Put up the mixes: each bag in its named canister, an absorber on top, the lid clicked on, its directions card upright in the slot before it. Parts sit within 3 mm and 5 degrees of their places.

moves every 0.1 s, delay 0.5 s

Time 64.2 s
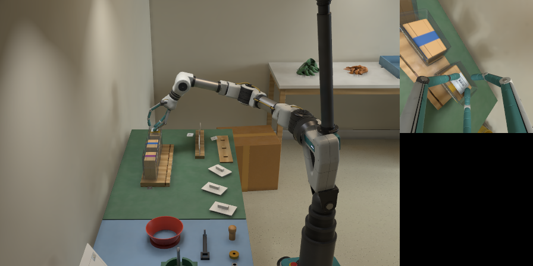C525 R435746800444583502462472588033t500475700i517510698m480515699e563705812

Rt500500499i504502500m499497499
Rt500496500i507504501m496499500
Rt500495500i508504501m496500500
Ri505503501m496502501
Rm498501500
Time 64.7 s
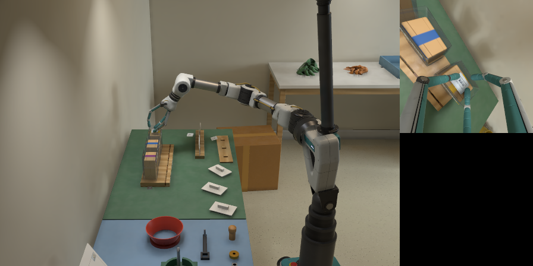C525 R435747800444583502462472588033t500475700i517510698m480515699e563705812

hold
R502496498
R502491498
R501485499
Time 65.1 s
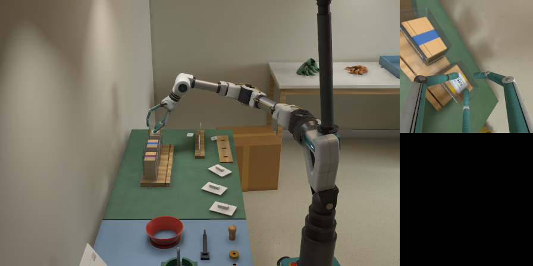C525 R435747800444583502462472588046t500470699i525514699m475515699e563705812

R501479499
R501475499
R501476499
R502483499
hold
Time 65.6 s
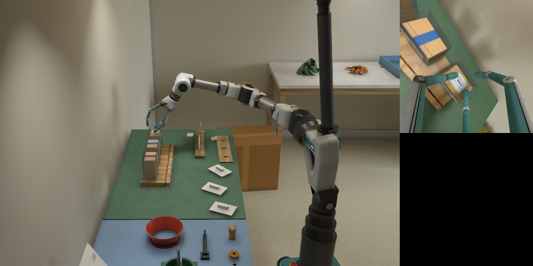C525 R435745800444583502462472588046t500470699i525514699m475515699e562704812

hold
hold
hold
R506495505500500499500t500495500i505503500m496503500
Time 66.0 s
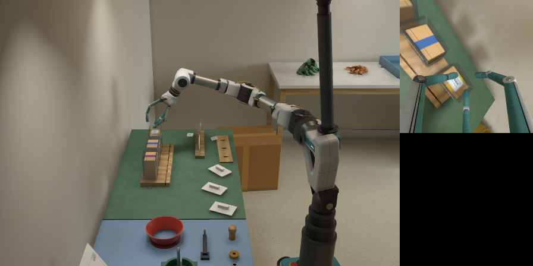C525 R435739800444583502462472588046t500470699i525514699m475515699e561702811

R513494513500501498500
R523496527500501496500
R533501538500502495500
R539508546499502493500
R542513551499502493500
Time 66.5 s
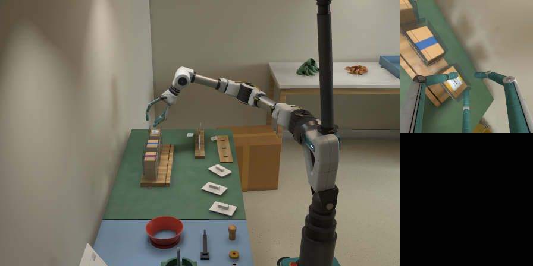C525 R435738800444583502462472588048t500469699i526515699m474515699e561702811

R544517552499502492500
R544519553499502492500
R543521552499503492500
R543523552500503492500
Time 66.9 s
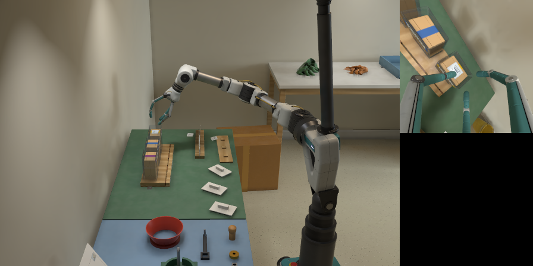C525 R443738811448585503462474589056t500465699i530517699m471517699e567702815

R542526551500503492500
R542528550500503493500
R540530549499502493500
R539533548499502493500
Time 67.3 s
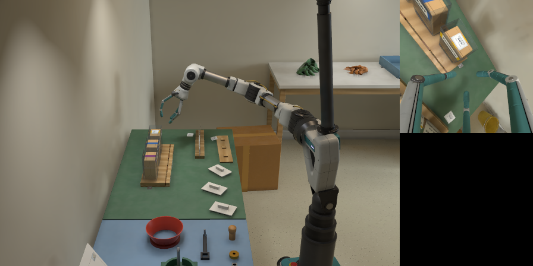C525 R459746830456590503462479590056t500465699i530517699m471517699e575705819

R535537545500502492500
R531540539500503493500
R523537528500502494500
R515531518500502495500
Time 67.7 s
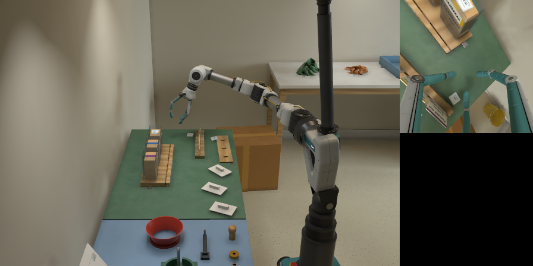C525 R470754844463593503463482591056t500465699i530517699m471517699e583707823

R507519508
R503510502
hold
hold
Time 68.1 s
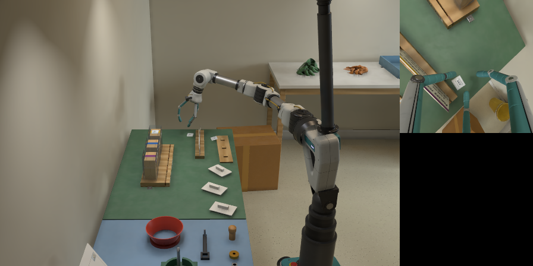C525 R481768858471596503464486592056t500465699i530517699m471517699e586709824

hold
hold
hold
hold
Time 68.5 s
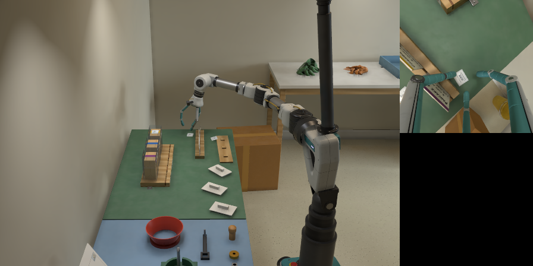C525 R482772860473596504465486593056t500465699i530517699m471517699e585710824

R500498498
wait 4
R500507499
R499515499
R498522500
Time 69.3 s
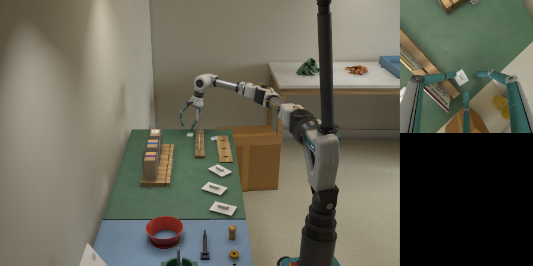C525 R482772860473596504465486593056t500465699i530517699m471517699e585710824

R498522500
R499519499
R499515498
R500509498
hold
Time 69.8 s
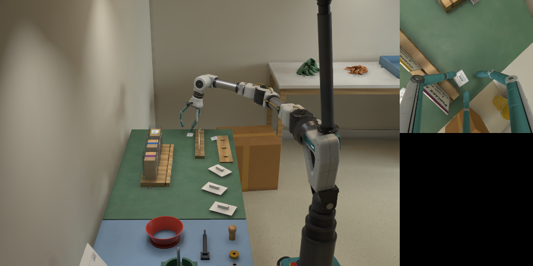C525 R481775860473596504465486593056t500465699i530517699m471517699e585710823

hold
hold
Rt500502500i498499500m502499500
Rt500508500i493496500m507496500
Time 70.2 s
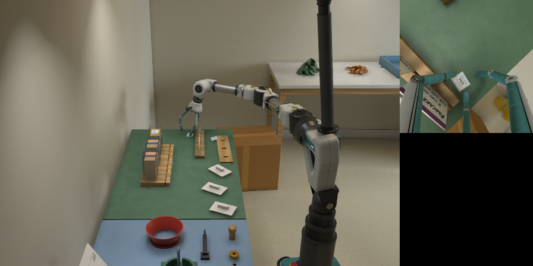C525 R480781860473596504465486593056t500465699i530517699m471517699e584712823

Rt500511500i490494500m510494500
Rt500501500i499499500m500499500
Rt500504499i494496498m506496498
Rt500507498i491495497m509494497
R501497499m510494498
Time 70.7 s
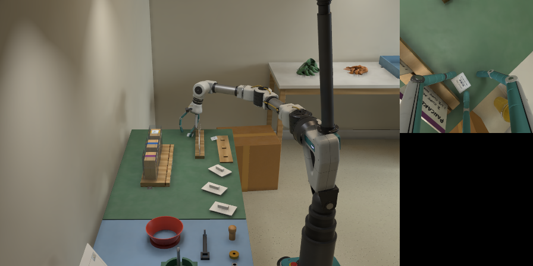C525 R480782860473596504465486593054t500467699i529517699m472517699e584712823

R501487498t500507499
R500475496500499501500t500505499i500500501m505494499
R496461487500499503500t500503500i503502502m502495500e499492500
R492451477500498504500m502495499e500489500
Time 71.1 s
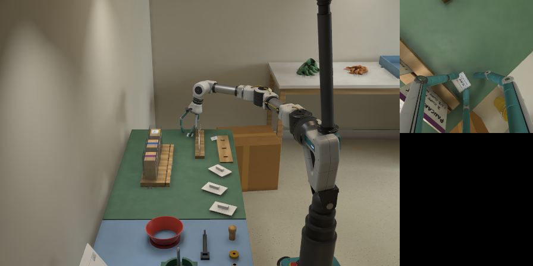C525 R480782860473596504465486593037t500474699i521512698m478513698e584712823

R486448465500498505500
R482450456501497505500
R478455449501497505500
R476460444500497505500
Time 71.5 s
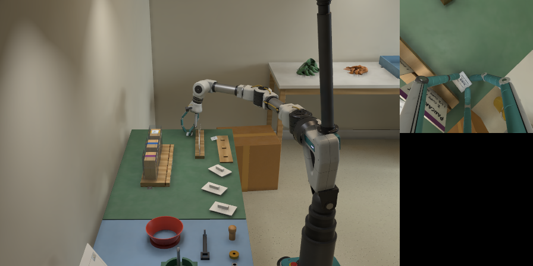C525 R480778860472596504464486592031t500475699i515508697m481515699e584711823

R475463441500498506500
R474467440500498506500
R473470439500498506500
R473472438500497506500
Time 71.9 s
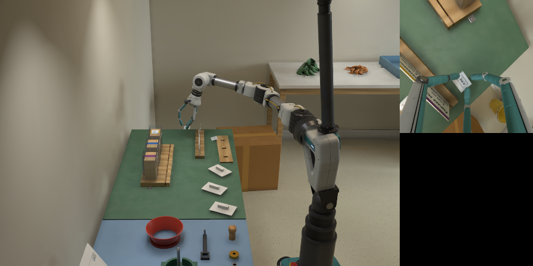C525 R475763849467594503463484591033t500475699i517510698m480514699e584708823

R473475437500497505500
R473476436500497506500
R472478436500498506500
R472480435500498506500
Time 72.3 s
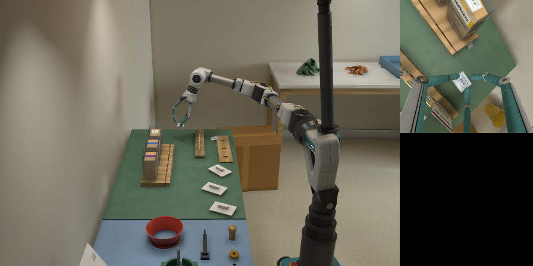C525 R465751829461592503462481590033t500475699i517510698m480514699e581706822

R472481435500497506500e472491484
R471483435500497506500
R471484435501497506500
R472488435501498506500
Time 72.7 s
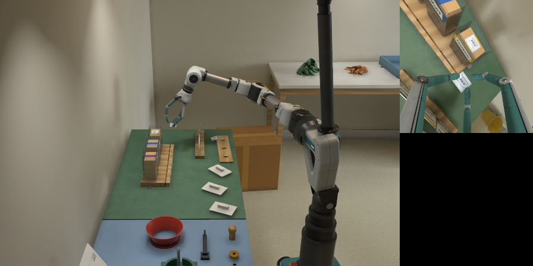C525 R457744812456590502460479589033t500475699i517510698m480514699e573704818

R472492437501498506500
R475496441500498505500
R480501452500498504500
R486505465500499504500
